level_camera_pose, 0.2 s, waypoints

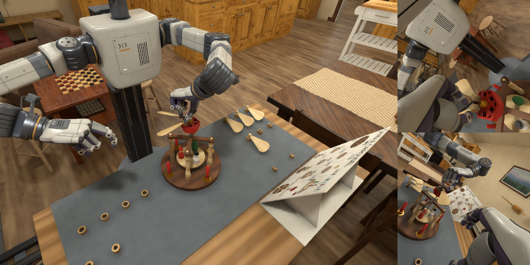R -268 454 427, 40 91 7, 90 -41 16, 70, tips 15 4 124, 24 89 125, 7 89 126, -10 40 66, -21 39 60. L -43 464 580, -21 97 -12, 63 4 -77, 5, tips 16 -33 124, 17 -61 125, 7 -45 63, -10 -43 56, -22 -42 51. Base. Camera 746, 1 68 74, 100 -2 0
R433613357540591507590459516070t500500500i500500500m500500500r500500500l500500500 L489616395479597488563504423005t500500500i500500500m500500500r500500500l500500500 B500500500

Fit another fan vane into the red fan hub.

Rt500499500i500501500 L492613399481597489568505427012t500505500i499495500m500501506r500502506l500502505
